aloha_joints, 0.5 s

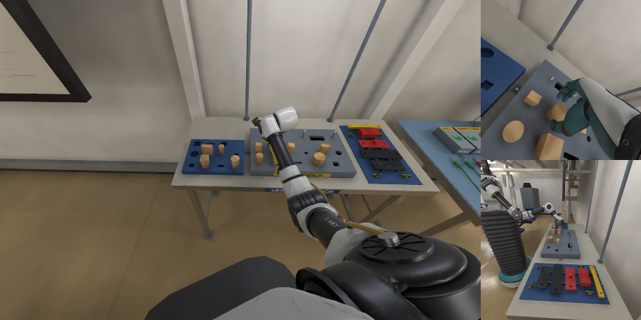R joints 31 19 77 5 -74 20, 582 -409 93, -1 1 -100, 91 -42 -2, 48, tips 15 15 124, 24 78 125, 7 78 126, -10 40 66, -21 39 59. Torso joints 448. Base. Head -23 49. Camera 64 -35 672, 61 -25 -75, -39 -92 0
[0.536, 0.326, 1.349, 0.083, -1.297, 0.350, 0.50, 0.015, 0.015, 0.124, 0.024, 0.078, 0.125, 0.007, 0.078, 0.126, -0.010, 0.040, 0.066, -0.021, 0.039, 0.059, 0.448, 0.000, 0.000, 0.000, -0.398, 0.850]

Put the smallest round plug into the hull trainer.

[0.683, 0.005, 1.145, -0.264, -1.243, 0.435, 0.50, 0.015, 0.016, 0.124, 0.024, 0.078, 0.125, 0.007, 0.078, 0.126, -0.010, 0.040, 0.066, -0.021, 0.039, 0.059, 0.448, 0.000, 0.000, 0.000, -0.395, 0.851]
